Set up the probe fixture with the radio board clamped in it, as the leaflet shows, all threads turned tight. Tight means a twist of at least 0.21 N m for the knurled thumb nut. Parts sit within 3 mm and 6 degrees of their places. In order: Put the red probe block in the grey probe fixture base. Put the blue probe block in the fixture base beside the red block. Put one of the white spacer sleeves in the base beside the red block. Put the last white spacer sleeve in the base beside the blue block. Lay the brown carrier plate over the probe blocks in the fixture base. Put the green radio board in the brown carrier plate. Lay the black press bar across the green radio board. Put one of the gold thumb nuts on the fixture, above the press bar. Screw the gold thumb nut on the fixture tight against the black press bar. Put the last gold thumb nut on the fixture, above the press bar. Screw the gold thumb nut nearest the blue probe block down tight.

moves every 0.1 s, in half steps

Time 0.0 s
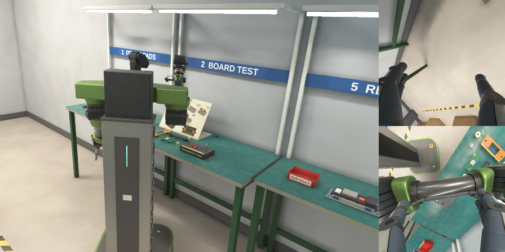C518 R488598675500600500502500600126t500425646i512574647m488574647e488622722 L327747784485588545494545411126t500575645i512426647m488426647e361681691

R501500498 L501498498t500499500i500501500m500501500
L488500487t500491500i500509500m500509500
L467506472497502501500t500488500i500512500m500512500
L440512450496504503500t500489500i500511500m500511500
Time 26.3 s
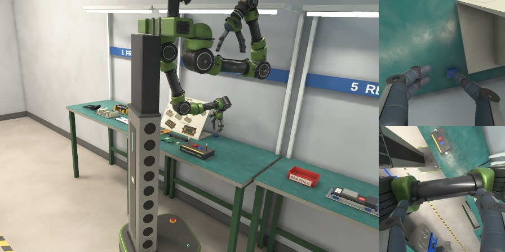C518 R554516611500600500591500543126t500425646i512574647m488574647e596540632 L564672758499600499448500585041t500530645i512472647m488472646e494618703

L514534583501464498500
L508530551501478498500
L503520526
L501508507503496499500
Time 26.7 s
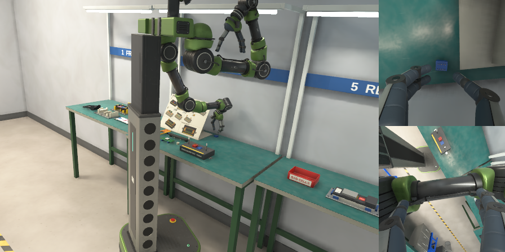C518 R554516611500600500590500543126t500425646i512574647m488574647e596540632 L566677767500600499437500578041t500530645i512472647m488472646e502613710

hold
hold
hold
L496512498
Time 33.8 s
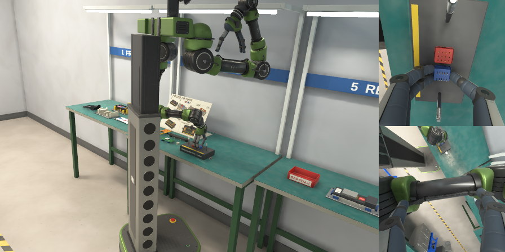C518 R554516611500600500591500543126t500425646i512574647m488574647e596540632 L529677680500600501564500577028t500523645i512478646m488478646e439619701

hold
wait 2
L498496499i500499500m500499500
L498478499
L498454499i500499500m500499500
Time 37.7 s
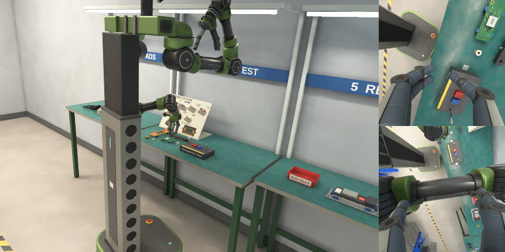C518 R524516621500600500579500562126t500425646i512574647m488574647e561540651 L485658683500600501545499589028t500523645i512478647m488478647e395619683

R500476500e500478500 L500476500e503476499
R500458500e500460500 L500458500e503460499
R498442499e500444500 L498442499e503452499
R496434498e502436501 L498434499e504448500
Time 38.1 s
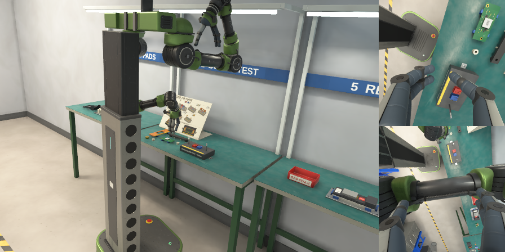C518 R525510621500600500579500562126t500425646i512574647m488574647e561534651 L485652683500600501545500589028t500523645i512478647m488478647e395614683

R495438497e500440500 L497438496e503448499
R497444496e500448500 L499444497e503448499
R499448497e500450500 L498446499e503448499
R499448497e501452498 L500448500e501448498
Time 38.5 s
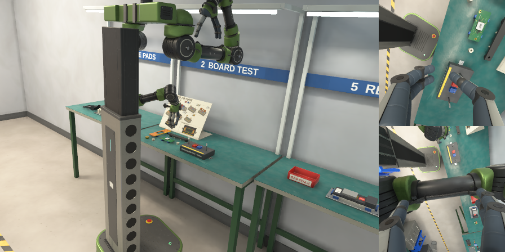C518 R524499621500600500579500562126t500425646i512574647m488574647e561524651 L485641683500600501545500589028t500523645i512478647m488478647e395605683

R498448499e500452500 L498448499e501448498
R496448498e500452500 L498450499e500448500
R496450498e500452500 L498450499e500448500
R496456498e498458499 L498456499e500448500
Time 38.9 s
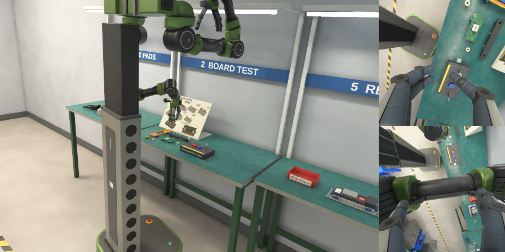C518 R525491621500600500579500562126t500425646i512574647m488574647e561515651 L485633683500600501545500589028t500523645i512478647m488478647e395596683

R496468498e498472499 L498468499e498454499
hold
hold
hold
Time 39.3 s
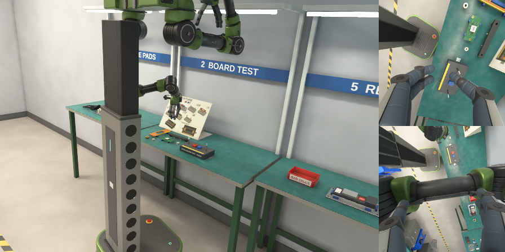C518 R524487621500600500579500562126t500425646i512574647m488574647e561512651 L485629683500600501545500589028t500523645i512478647m488478647e395590683

hold
L488508510500488500500
L476522521500472500500
L460542540500452500500
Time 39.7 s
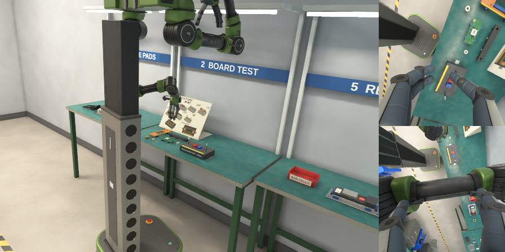C518 R524487621500600500579500562126t500425646i512574647m488574647e561511651 L483631685499600500537500593028t500523645i512478647m488478647e394590683

L448556555501436498500
L437570567501422498500
L431576575501412498500
L424582580500406500500
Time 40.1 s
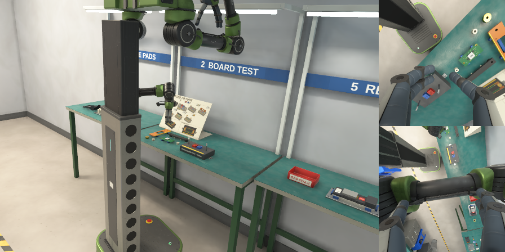C518 R524487621500600500579500562126t500425646i512574647m488574647e561511651 L473643697500600500492500600028t500523645i512478647m488478647e388589678

L423582582500404500500
L423582582502404501500
L424582580502404501500
L426582581502404501500
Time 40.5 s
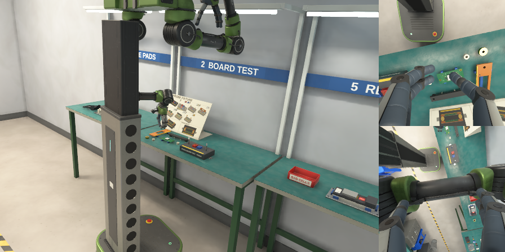C518 R524487621500600500579500562126t500425646i512574647m488574647e561511651 L460657711500600500440500580028t500523645i512478647m488478647e390589668

L427582580500406500500
L432578573500412500500
L438572565500424500500
L454562551502442501500
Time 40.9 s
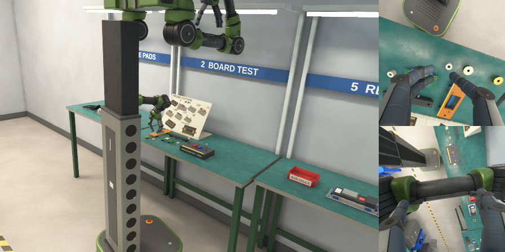C518 R524487621500600500579500562126t500425646i512574647m488574647e561511651 L449671723501600499409501541028t500523645i512478647m488478647e401591661

L469554536502460501500
L482536518502478501500
hold
hold
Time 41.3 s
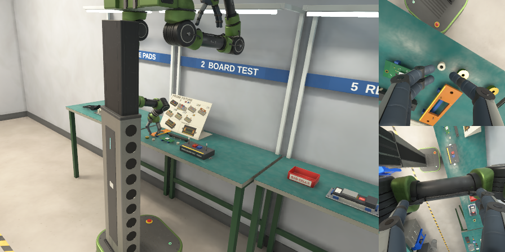C518 R524487621500600500579500562126t500425646i512574647m488574647e561511651 L446677727501600500404501528028t500523645i512478647m488478647e406592663

hold
hold
hold
L497512501
L497526501
